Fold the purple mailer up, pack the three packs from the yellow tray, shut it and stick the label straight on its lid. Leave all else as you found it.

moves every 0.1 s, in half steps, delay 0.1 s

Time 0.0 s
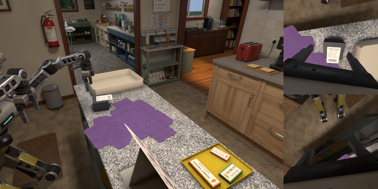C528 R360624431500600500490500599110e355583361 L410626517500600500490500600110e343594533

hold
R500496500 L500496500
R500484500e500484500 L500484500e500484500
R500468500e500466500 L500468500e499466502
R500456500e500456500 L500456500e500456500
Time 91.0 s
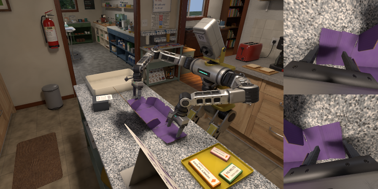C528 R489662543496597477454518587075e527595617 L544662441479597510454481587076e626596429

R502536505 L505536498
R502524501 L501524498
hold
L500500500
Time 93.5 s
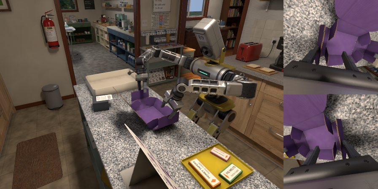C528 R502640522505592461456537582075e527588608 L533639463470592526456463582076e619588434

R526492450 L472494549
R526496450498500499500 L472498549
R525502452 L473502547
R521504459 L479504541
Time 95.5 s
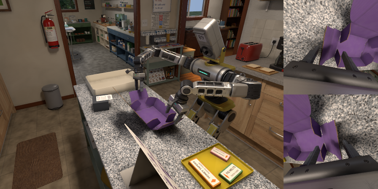C528 R494639536501595469454528584075e529588616 L540639449474595518455472585076e626588431

L499488502
hold
hold
R505498491506464505535 L509500487495500497491
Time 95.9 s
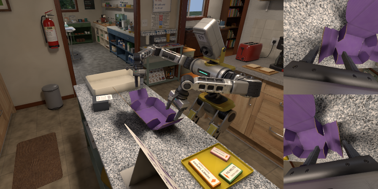C528 R494636536501595469454528584075e529587616 L540636449475595518455472585076e626587431

R509496482512428511500 L517500475488500496500
R513496480513416514500 L520502470488500498500e516486499
R512496481513416514500 L521502473488500498500e516488499
R510498480513416514500 L521498473486500497500
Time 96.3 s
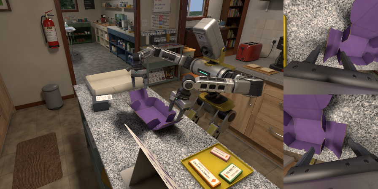C528 R496635532506598479417517553110e527587606 L544636444476597510454480587067e629585431

R508498480513414514500 L520500470487500495500
R509500478513414514500e503490456 L520500470487498495500
R510504476511416513500 L521500473487498495500
R514518469511420513500 L521500473488500498500
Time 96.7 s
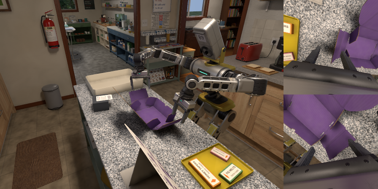C528 R498635527505600493400505492110e527586595 L548636438479598500453490588067e632584430

R518534462510430512500 L519500472488500498500
R517544464505458507500 L516500477488500496500
R515544472 L512500486492500498500
R507528486 L506500492
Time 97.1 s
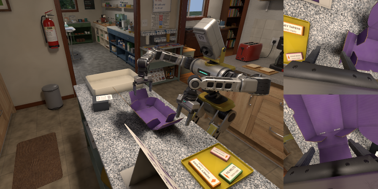C528 R502643520500600500412500452110e526589587 L552636433481598491453499588067e635584430

L502500496498500499500
hold
hold
R496508498499500502490 L499520502
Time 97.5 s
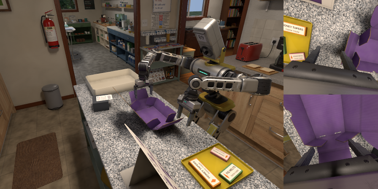C528 R503645519500600500412500453110e526589587 L553636432482598490453500588067e635584430

R493516496498500504500 L500538504
R493522496 L500546504
R496522498499500502500 L498544504
R500518500 L498536504
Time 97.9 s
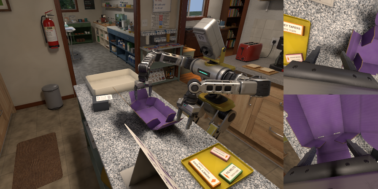C528 R501648518499600499412498453100e526591587 L553643433482598490453500588067e634586429

R499514502 L501526503
L501514503
hold
R500506500
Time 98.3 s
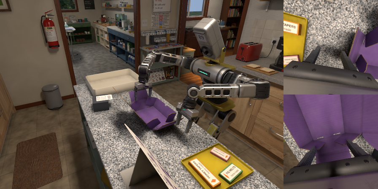C528 R501650518498600499412497453100e526592587 L553649433482598490453500588067e634589428

L498500499
R500506500501500498495
R501508498500500500500
R503508499500500500495
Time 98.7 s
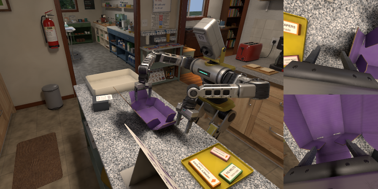C528 R501650518498600499412497453094e526592587 L553649433482598490453500588067e634589428

R503508499
R503508499500500500495
R504510497
R504510497500500500495
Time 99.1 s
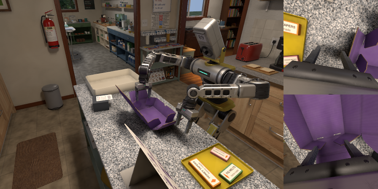C528 R502651518497600498412497453085e526592587 L553649433482598490453500588067e634589428

R505512498
R504512500500500500495
R504512500
R504512500500500500495
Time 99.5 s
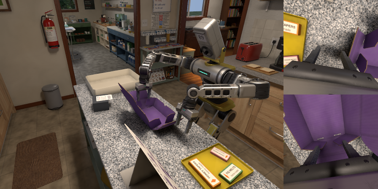C528 R502651518497600498412496453074e526592587 L553649433482598490453500588067e634589428

R505514498
R505514498500500500495
R505516498
R505516498500500500495
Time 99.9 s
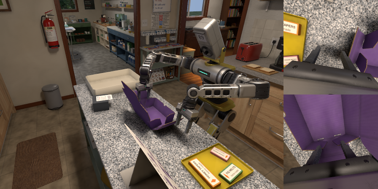C528 R503652518496600498412496453062e526592587 L553649433482598490453500588067e634589428

R505518498501500498500
R505518498501500498495
R507520499
R504518500500500496495
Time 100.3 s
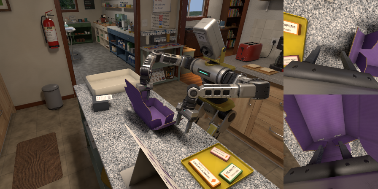C528 R503652517496600498412496453050e526592587 L553649433482598490453500588067e634589428

R506520501
R505522498502500496495
R505526498503500495500
R505528498503500495495
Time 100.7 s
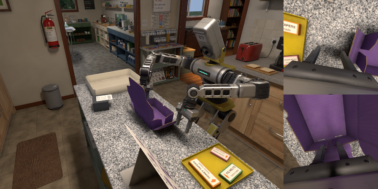C528 R504653517498600499412498453037e526593586 L553648433481598490453500588067e634589428

R504530500
R504524502502500496495
hold
hold
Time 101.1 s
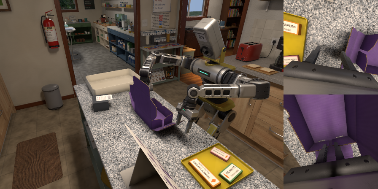C528 R504655517499600499412499453023e525594586 L553648433481598490453500588066e634589428

L486488522502500501500
L474476545
L469472556504500500500
R502520501501500498497 L469476556504500500500e466476518
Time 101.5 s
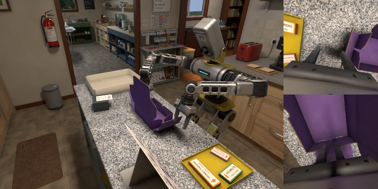C528 R504655517499600499412499453023e525594586 L549644441481598492453498588066e629586430

L468478558505500503500
L467482559505500503500
L467492559505500503500
L466500561507500504500
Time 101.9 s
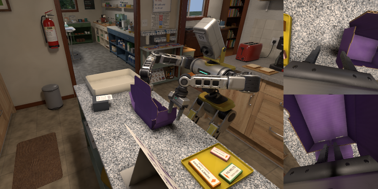C528 R504655517499600499412499453018e525594586 L542640454479598495453494588066e622583434

L467510559512500506500
L468524558516500508500
L471540551518500509500
L476550542520500510500
